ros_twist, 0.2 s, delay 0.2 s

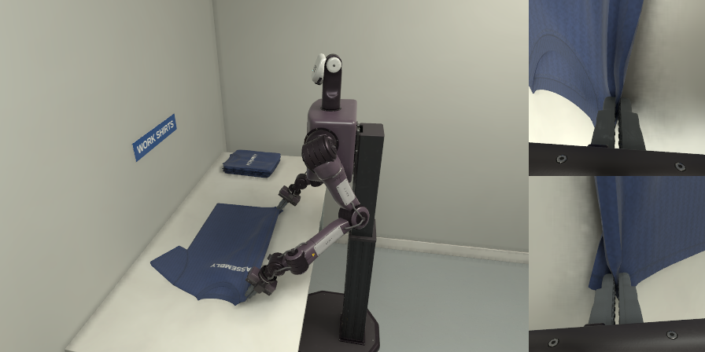R 313 -245 824, 57 0 -82, 82 0 57, 4. L 312 390 824, 57 0 -82, -82 0 -57, 4. Base. Camera -30 1402 1909, 22 -86 -47, -97 -23 -4

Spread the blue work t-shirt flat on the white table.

right_twist: {linear: {x: -0.001, y: 0.000, z: 0.004}, angular: {x: 0.00, y: 0.00, z: 0.00}}
right_gripper: {position: 0.022}
left_twist: {linear: {x: -0.008, y: 0.002, z: 0.001}, angular: {x: 0.00, y: 0.00, z: 0.00}}
left_gripper: {position: 0.022}
cmd_vel: {linear: {x: 0.000, y: 0.000}, angular: {z: 0.00}}
